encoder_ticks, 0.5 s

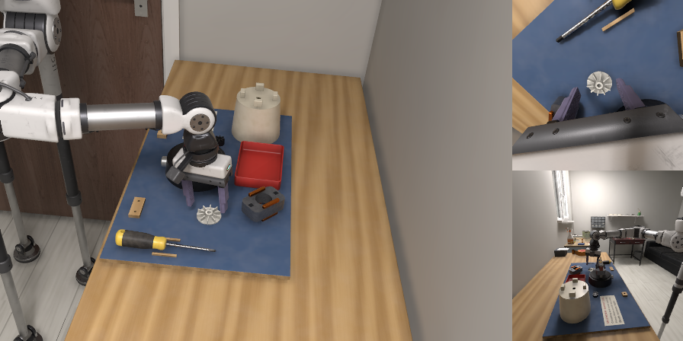R joints 66 91 -92 104 -91 82 -57, 747 -119 57, 10 3 -99, -99 -7 -10, 66. Torso joints 605. Base. Camera 1122 -901 827, -26 75 -61, 92 38 8
2803,3086,1004,3227,1009,2984,1403,66,605,0,0,2048

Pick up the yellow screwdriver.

2852,3079,1024,3263,996,2951,1494,55,605,0,0,2048
